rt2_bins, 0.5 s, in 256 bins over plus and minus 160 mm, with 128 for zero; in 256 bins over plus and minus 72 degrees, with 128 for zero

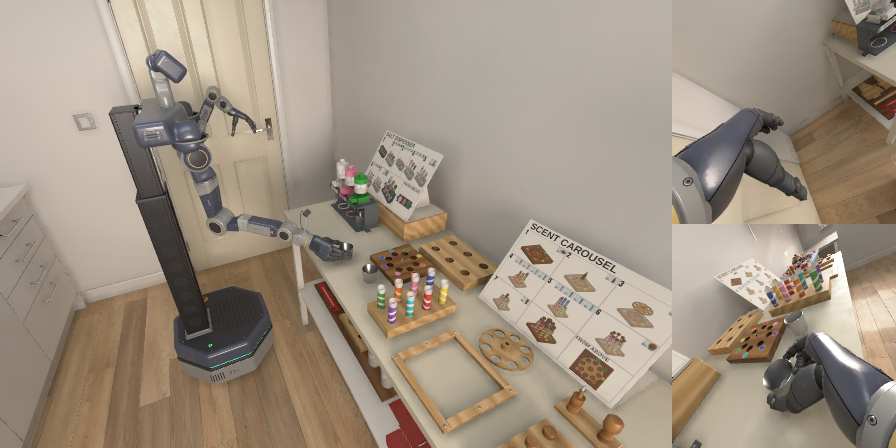R 536 -499 44, 91 0 -42, -1 -100 0, 38, tips 15 10 124, 15 84 126, 6 43 74, -10 40 66, -22 39 59. L 352 368 325, 0 0 -100, -100 0 0, 96, tips 15 12 123, 21 -106 124, 4 -106 125, -13 -107 122, -28 -104 102. Base. Camera 86 -1486 803, 33 79 -51, 91 -41 -4

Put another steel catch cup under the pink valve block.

0 128 128 128 128 128 128 178 128 133 128 128 121 128 128 128 128 128 128 128 128 128 128 128 128 128 128 128 128 0 128 128 128 128 128 128 128 128 128 128 128 128 128 128 128 128 128 128
